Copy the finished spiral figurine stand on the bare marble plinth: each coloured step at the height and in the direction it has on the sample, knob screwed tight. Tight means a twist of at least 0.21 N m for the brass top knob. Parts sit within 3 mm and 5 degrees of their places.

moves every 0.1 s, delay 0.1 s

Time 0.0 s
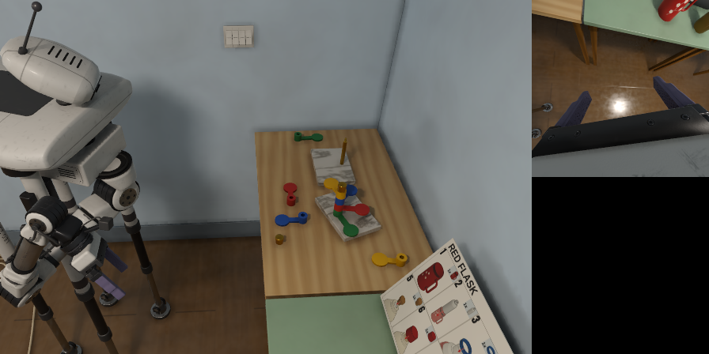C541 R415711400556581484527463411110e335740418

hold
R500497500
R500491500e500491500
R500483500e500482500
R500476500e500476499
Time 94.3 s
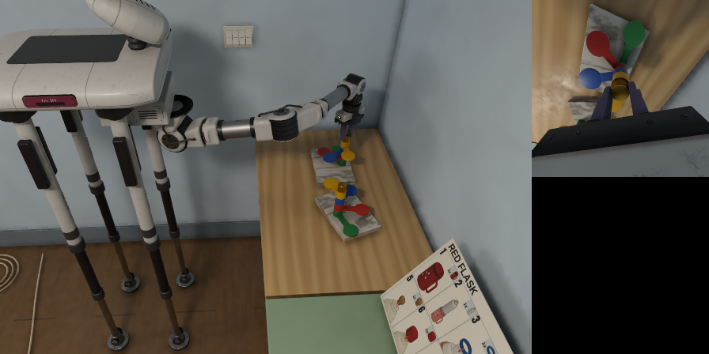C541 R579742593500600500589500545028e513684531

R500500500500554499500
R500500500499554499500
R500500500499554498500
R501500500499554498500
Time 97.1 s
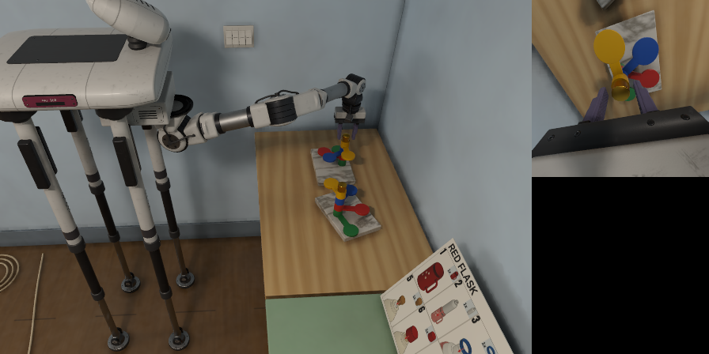C541 R579743593500600500400500500053e511674534

hold
R500498500
R501487501502500496500
R502474501503500491500
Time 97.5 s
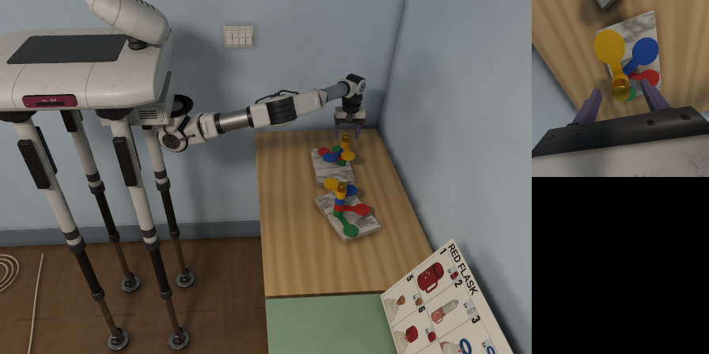C541 R579742593500600500400500499069e511674534

R499466499505500485500e485474470
R494465497506500481500e482477458
R486467495506500481500e481485452
R480471493505500483500e481492454
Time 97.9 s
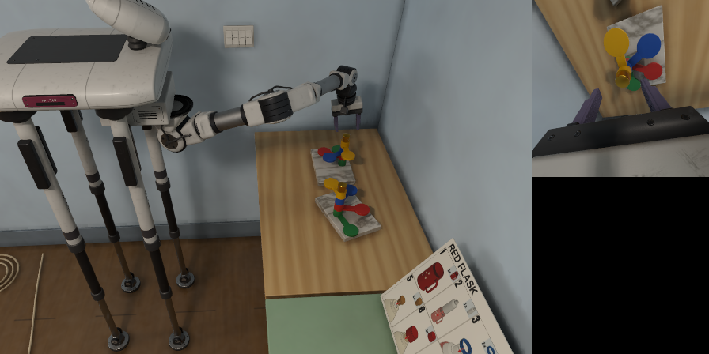C541 R578730593520598506402520500069e506665523

R478474493505500485500e483499457
R478476493505500487500e485504462
R482481494504500490500e490509471
R487487496502500493500e495512480
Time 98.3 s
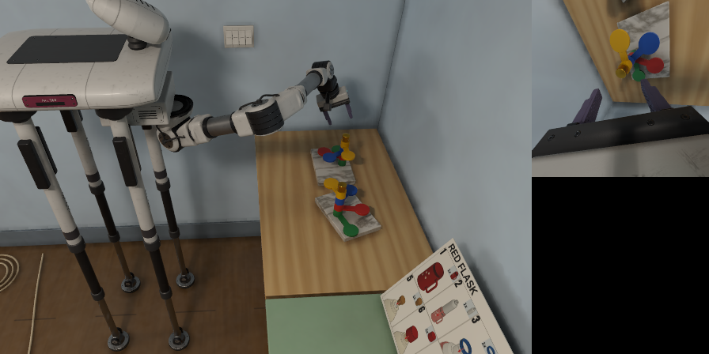C541 R569718590541590513409541502069e498663505

R494493498501500496500
hold
hold
hold
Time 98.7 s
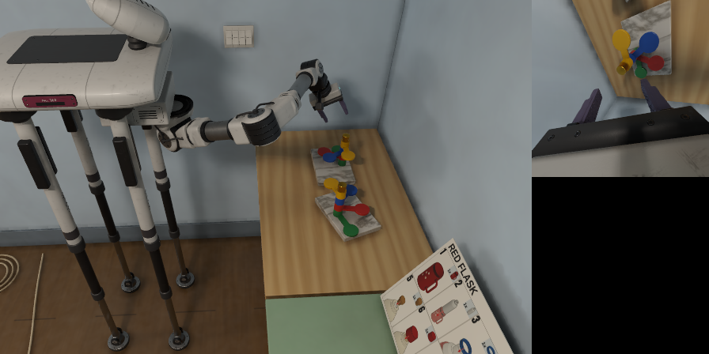C541 R566714589548586515412548504069e497666499

hold
hold
hold
hold
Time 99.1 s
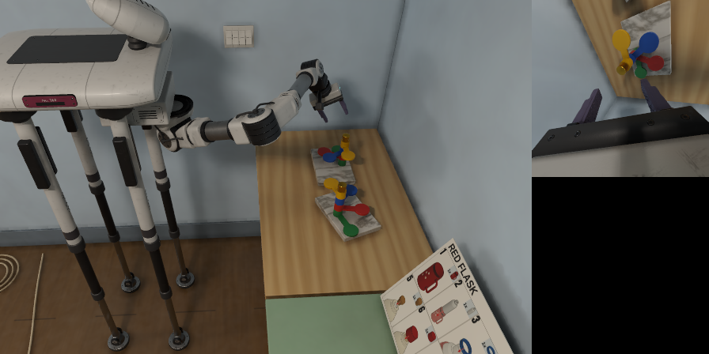C541 R566714589547587515412548504069e497666500

hold
hold
hold
hold
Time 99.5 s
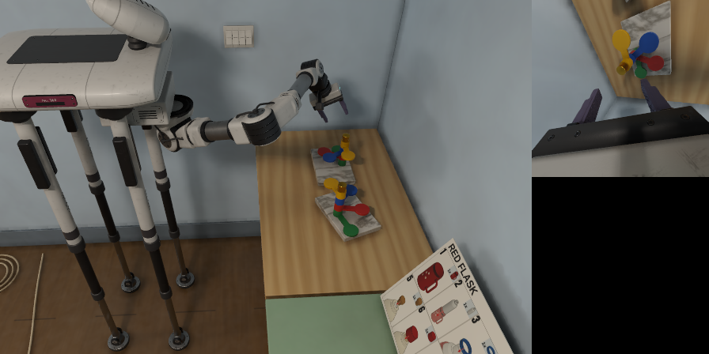C541 R566714589547587515412548504069e497666500

done
